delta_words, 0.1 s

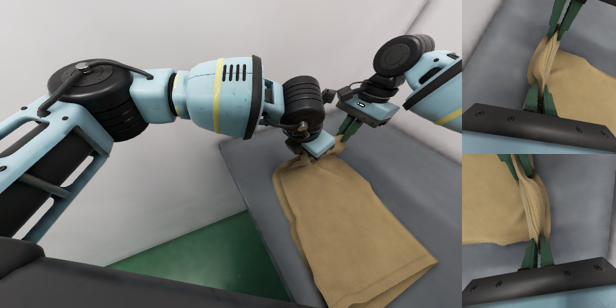R 333 307 344, -5 100 -4, -41 2 91, 7. L 218 315 293, 48 83 27, 48 0 -88, 7. Base. Head 8 48. Camera 1230, 0 75 67, 100 0 0

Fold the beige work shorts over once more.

R right 3 up 2 near 3 tipaway 0 close 1 L right 1 up 1 near 4 tipaway 0 close 2 B464480500 E500500
